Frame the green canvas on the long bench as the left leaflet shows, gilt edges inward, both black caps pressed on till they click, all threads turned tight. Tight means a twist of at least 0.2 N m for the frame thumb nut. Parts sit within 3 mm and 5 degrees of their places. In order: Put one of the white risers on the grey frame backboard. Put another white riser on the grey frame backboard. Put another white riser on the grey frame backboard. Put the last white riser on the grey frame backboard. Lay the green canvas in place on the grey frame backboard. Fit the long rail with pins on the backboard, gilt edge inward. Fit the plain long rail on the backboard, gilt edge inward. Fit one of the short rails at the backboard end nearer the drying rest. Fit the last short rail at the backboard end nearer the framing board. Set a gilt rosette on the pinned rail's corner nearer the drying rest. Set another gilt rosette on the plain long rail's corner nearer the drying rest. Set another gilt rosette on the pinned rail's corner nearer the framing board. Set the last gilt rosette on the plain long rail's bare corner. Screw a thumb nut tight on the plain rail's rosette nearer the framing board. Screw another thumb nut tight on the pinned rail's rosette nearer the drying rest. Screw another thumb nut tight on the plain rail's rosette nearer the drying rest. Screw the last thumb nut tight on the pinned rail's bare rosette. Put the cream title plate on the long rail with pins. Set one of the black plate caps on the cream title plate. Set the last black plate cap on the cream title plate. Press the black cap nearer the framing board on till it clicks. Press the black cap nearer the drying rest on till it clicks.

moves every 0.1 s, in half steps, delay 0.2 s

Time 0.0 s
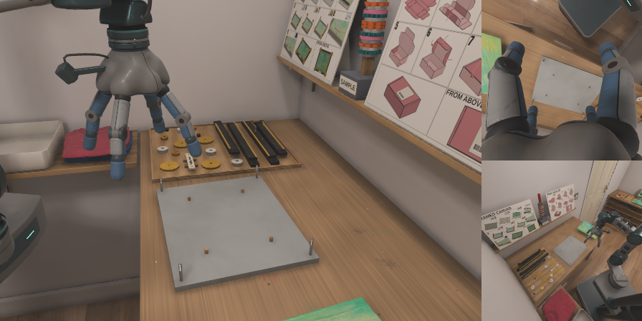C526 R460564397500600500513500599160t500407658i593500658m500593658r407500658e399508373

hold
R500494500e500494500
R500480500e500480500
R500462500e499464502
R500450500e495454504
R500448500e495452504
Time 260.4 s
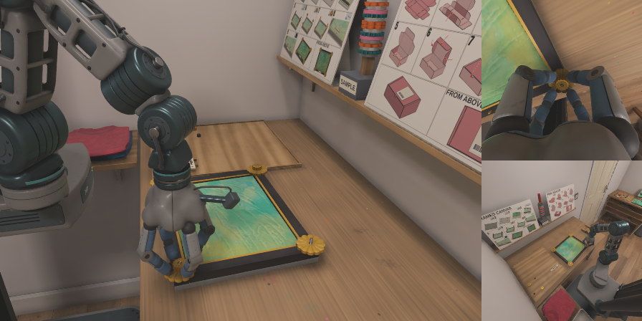C526 R475615384500600499435500424036t500472657i527500658m500527657r473500658e426498397

R500500500502382501500e492506486
R500500500502380501500
R501500498500380500500
R502498501500382500500
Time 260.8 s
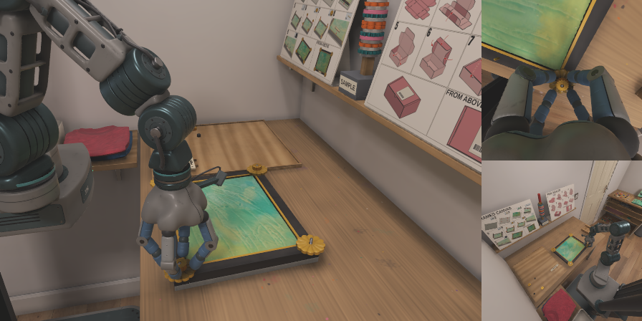C526 R475615384500600500514500401036t500472657i527500658m500527657r472500658e424499395

R500498500500382500500
R498500499500382500500
R500500500500382500500
R502500501500382500500
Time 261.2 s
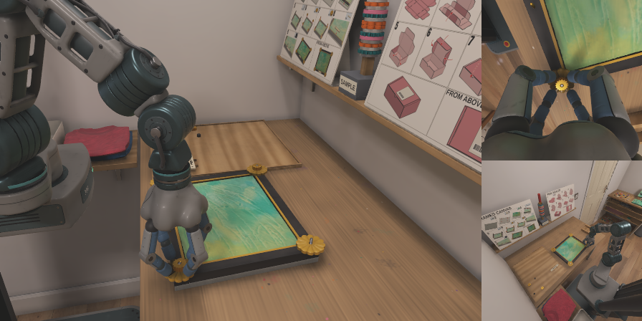C526 R475614384500600500584500446036t500472657i527500658m500527657r472500658e423500394

R500500500500380500500
R498500499500380500500
R500500500500382500500e493506492
R502500501500382500500
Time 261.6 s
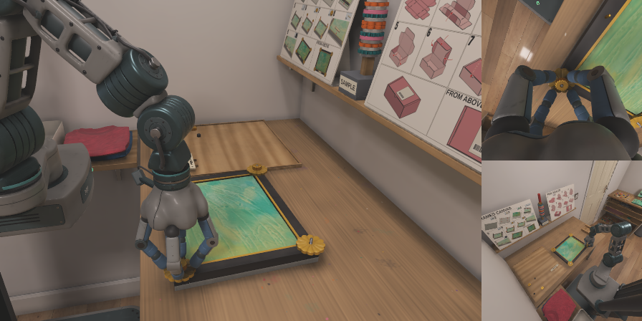C526 R475614384500600500598500518036t500472657i527500658m500527657r472500658e423500393

R500500500500382500500
R500500500500382500500
R499500502500382500500
R500500500498382499500
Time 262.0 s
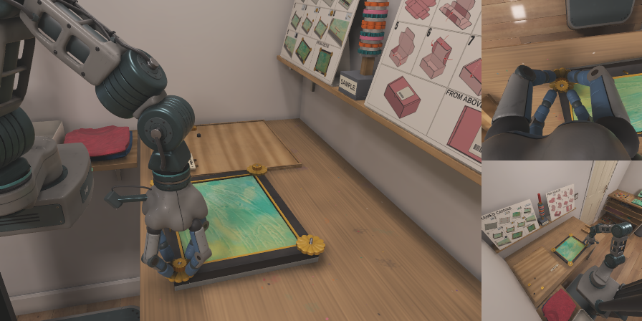C526 R475615384500600501541499591036t500472657i527500658m500527657r472500658e422501392

R500500500498380499500
R500500500500380500500
R500500500500382500500
R500500500500382500500e493508496
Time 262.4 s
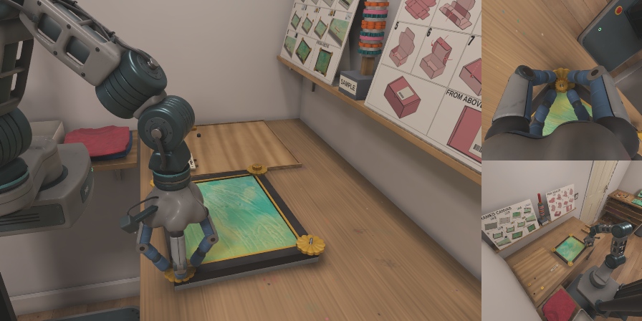C526 R475615384500600500458500591036t500472657i527500658m500527657r472500658e422502392

R500500500498390499500
R498500499498428499500
R500500500500472500500
hold
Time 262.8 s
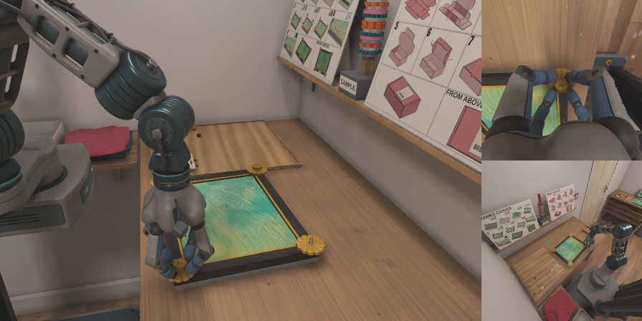C526 R475615384500600500408500540036t500472657i527500658m500527657r472500658e421503392

hold
Rt500504501i494500500m500496501r505500500
R502500501500502500500
R500500500500504500500t500505500i494500500m500495500r505500500
